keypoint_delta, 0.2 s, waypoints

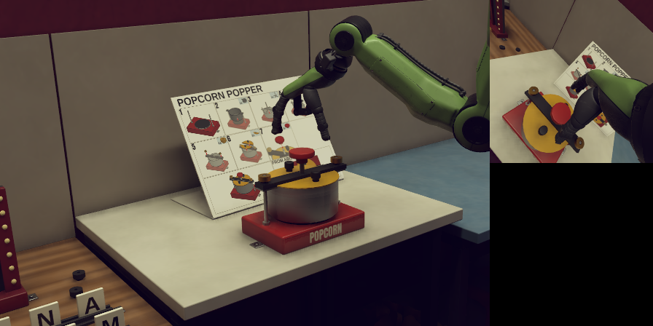R 99 308 1263, -2 100 1, -79 -2 61, 96, tips 15 -12 123, 23 105 124, 6 106 126, -10 41 66. Base. Camera 528, -1 28 96, 100 5 0

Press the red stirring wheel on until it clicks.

R497460501502499499503501500t500499500i500501500m500500500r500500499 B500500500
